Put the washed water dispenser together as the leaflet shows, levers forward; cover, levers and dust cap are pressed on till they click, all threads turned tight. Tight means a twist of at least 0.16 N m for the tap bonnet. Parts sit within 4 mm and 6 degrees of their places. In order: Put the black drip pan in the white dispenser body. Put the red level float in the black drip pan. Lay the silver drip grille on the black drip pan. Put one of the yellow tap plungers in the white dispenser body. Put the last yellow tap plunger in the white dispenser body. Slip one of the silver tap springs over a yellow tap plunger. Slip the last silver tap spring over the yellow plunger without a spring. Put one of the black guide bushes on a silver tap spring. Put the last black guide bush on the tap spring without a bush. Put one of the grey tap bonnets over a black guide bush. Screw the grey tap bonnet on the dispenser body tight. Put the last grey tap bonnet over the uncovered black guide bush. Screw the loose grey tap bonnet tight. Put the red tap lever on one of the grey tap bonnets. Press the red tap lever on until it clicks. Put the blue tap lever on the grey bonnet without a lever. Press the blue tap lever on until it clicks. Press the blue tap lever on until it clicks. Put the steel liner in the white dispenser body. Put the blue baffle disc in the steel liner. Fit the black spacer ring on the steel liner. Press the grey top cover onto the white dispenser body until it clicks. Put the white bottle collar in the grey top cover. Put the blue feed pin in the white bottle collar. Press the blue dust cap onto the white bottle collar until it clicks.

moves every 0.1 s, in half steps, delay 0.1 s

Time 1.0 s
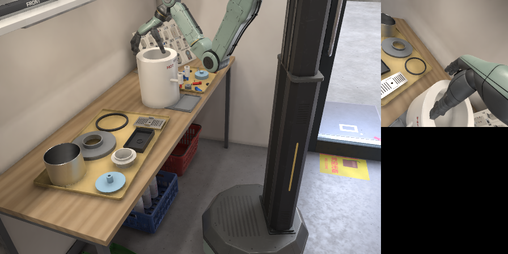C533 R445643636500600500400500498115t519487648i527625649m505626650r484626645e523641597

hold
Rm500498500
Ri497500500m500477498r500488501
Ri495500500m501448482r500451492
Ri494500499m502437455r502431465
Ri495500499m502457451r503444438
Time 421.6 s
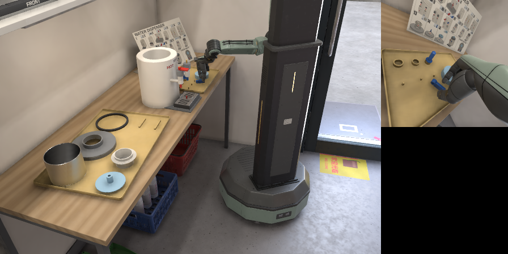C533 R510710701498600505468495595012t519534649i521578650m508552590r487549579e610652686

R500516500
R500512496
R502506492
R502502490
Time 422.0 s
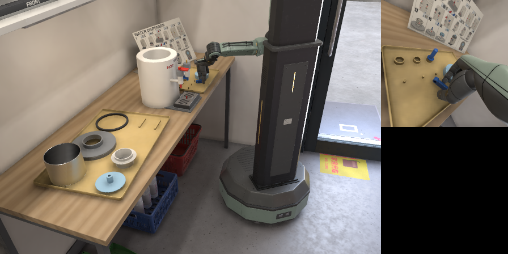C533 R510713701498600505468494595012t519534649i521578650m508552590r487549579e609652686

R502502490
R502500490
R502500490
R502498490
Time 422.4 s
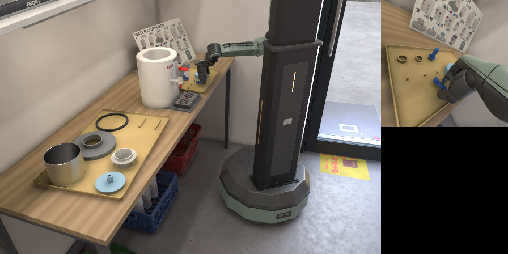C533 R510714698498600505468494595012t519534649i521578650m508552590r487549579e609652686

R502496490
R502490492
R500482496
R500474502
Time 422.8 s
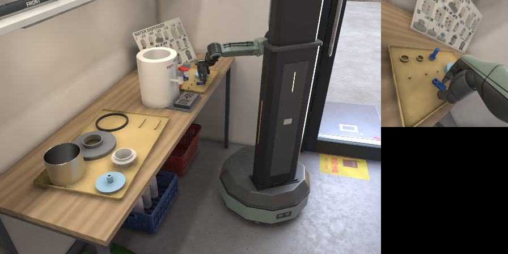C533 R511712696498600505468494595012t519534649i521578650m508552590r487549579e609652686

R500468504
R500470504
R500474502
R500486502
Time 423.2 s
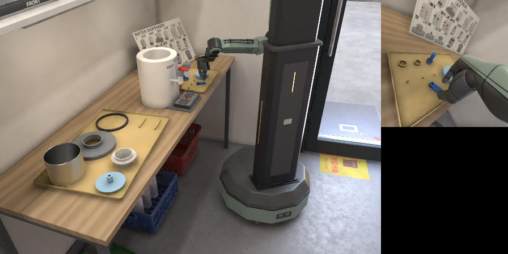C533 R511705697498600505468494595012t519534649i521578650m508552590r487549579e610652686

R498496500
hold
hold
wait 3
R496474504
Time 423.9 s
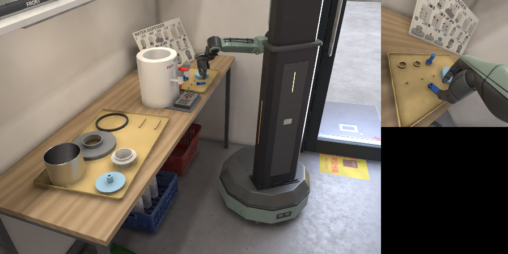C533 R510704697498600505468494595012t519534649i521578650m508552590r487549579e609652686

R490446508
R484422512
R478410517500498498500
R476422517502484498500
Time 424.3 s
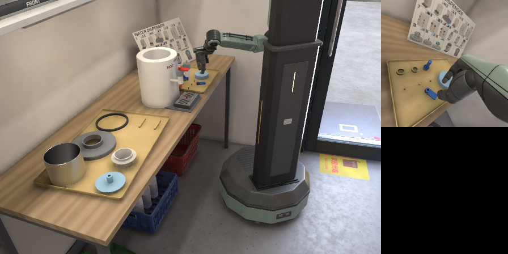C533 R508694699497600505468494595012t519534649i521578650m508552590r487549579e607652686

R474446513502468496500
R480468509502464496500
R486482504502466498500
R488492502502468498500
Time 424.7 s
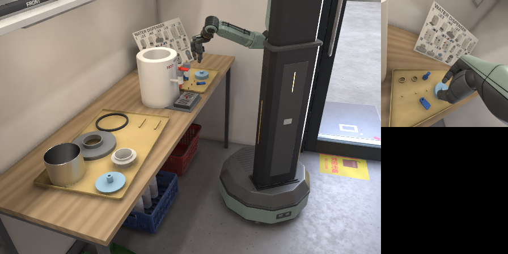C533 R504681702499600505453495588012t519534649i521578650m508552590r487549579e604652685

R490496502502474498500
R492500500500478500500
R492502500500478500500
R492504500502476498500
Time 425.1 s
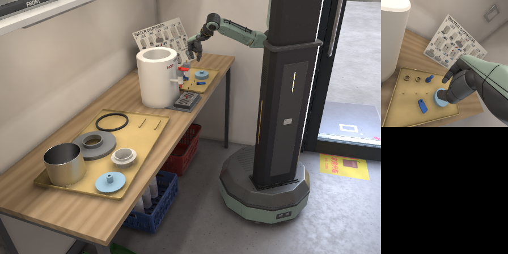C533 R501679702500600506433495574012t519534649i521578650m508552590r487549579e606652685

R492506498502474498500
R494508498502470500500
R494510498502466500500
R496514496502458498500
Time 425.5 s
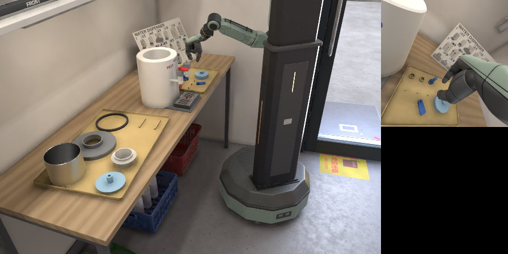C533 R499681702500600508419495558012t519534649i521578650m508552590r487549579e608652685

R498516496504452498500
R500518496504448500500
R500520496504444500500
R502520496504444500500
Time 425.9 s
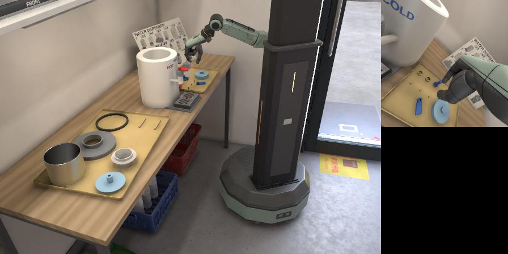C533 R498684701498599510403496525012t519534649i521578650m508552590r487549579e612651685

R504518496504444500500
R504518496506444500500
R504518498506444500500
R504518498504444500500
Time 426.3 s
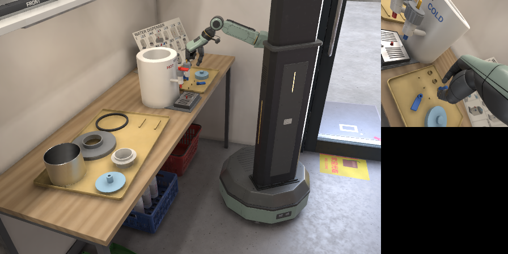C533 R499688700494599513402496482012t519534649i521578650m508552590r487549579e612651683

R506518498504442502500
R508520496504438502500
R508520496504436502500
R508522498506434504500
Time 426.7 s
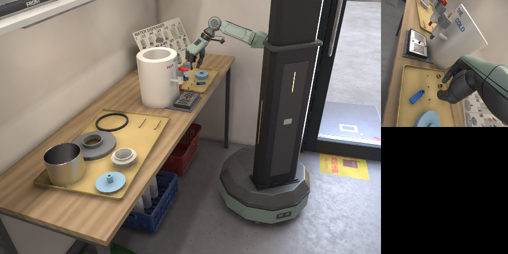C533 R500692700488598513416497445012t519534649i521578650m508552590r487549579e607652684

R508524500506430504500
R510526498504428504500
R512528500502428504500
R512528500502432504500
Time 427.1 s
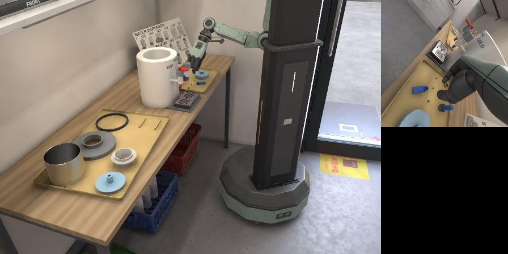C533 R501697699478597508456498410012t519534649i521578650m508552590r487549579e598651688

R512526500502440502500
R510524500502452502500
R506522500500464502500
R504524500500480500500
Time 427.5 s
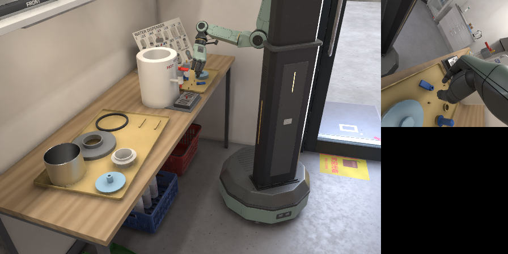C533 R503704698472596496508498400012t519534649i521578650m508552590r487549579e589650693

R502524500
R502516500500498498500
hold
hold
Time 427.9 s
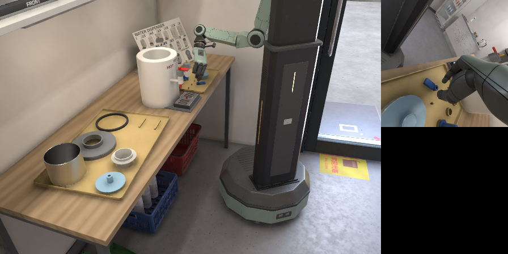C533 R504708698473596493517498402012t519534649i521578650m508552590r487549579e587650694

hold
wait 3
R500516498502498500500
R500532498
R498532498500498500500
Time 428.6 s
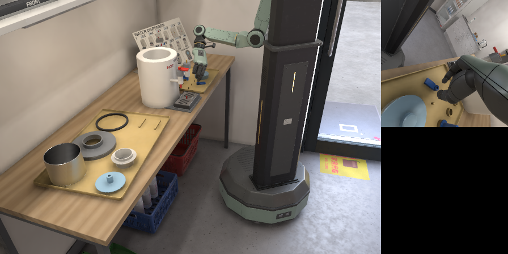C533 R504710698473596494518498402012t519534649i521578650m508552590r487549579e586650694

R498524500
R500512500
hold
hold
